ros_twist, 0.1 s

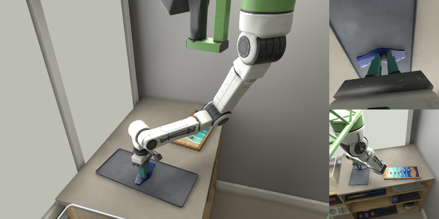R 688 191 27, 0 -1 -100, -15 99 -1, 21. Base. Camera 145 760 802, 51 -70 -50, -82 -57 -4

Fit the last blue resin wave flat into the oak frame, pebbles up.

twist: {linear: {x: 0.001, y: 0.000, z: 0.056}, angular: {x: 0.00, y: 0.00, z: 0.00}}
gripper: {position: 0.012}
cmd_vel: {linear: {x: 0.000, y: 0.000}, angular: {z: 0.00}}
